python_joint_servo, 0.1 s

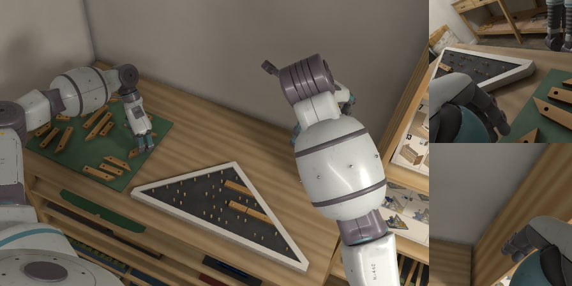R joints 109 16 -60 88 60 -107 60, 716 60 569, 0 0 -100, 100 0 0, 119, tips 21 -14 152, 30 130 154, 6 130 155. L joints 69 74 -72 67 123 -85 -106, 555 639 53, -1 1 -100, 5 100 1, 25, tips 21 -35 154, 34 -80 155, 9 -80 155. Torso joints 554. Base. Camera 54 -342 1391, 41 48 -78, 78 -62 3
right.servo_j([1.896, 0.281, -1.052, 1.534, 1.054, -1.876, 1.046])
right.gripper.move(0.119)
right.move_thumb(0.021, -0.014, 0.152)
right.move_index(0.030, 0.130, 0.154)
right.move_middle(0.006, 0.130, 0.155)
left.servo_j([1.208, 1.285, -1.265, 1.170, 2.146, -1.478, -1.856])
left.gripper.move(0.025)
left.move_thumb(0.021, -0.035, 0.154)
left.move_index(0.034, -0.080, 0.155)
left.move_middle(0.009, -0.080, 0.155)
torso.move(0.554)
base.move(0.000, 0.000, 0.000)

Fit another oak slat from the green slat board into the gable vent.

left.servo_j([1.185, 1.272, -1.264, 1.154, 2.147, -1.462, -1.875])
left.move_thumb(0.022, -0.035, 0.154)
